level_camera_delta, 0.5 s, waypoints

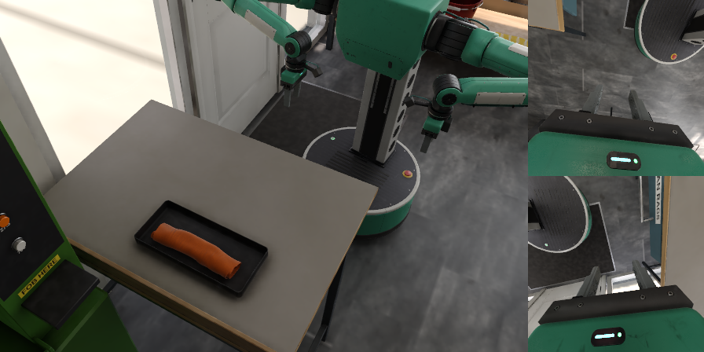R 98 1042 1294, -5 100 -8, -50 -9 -86, 61. L 518 1030 1056, -1 100 0, 50 1 86, 50. Base. Camera 1941, 0 75 66, 100 0 0

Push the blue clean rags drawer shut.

done
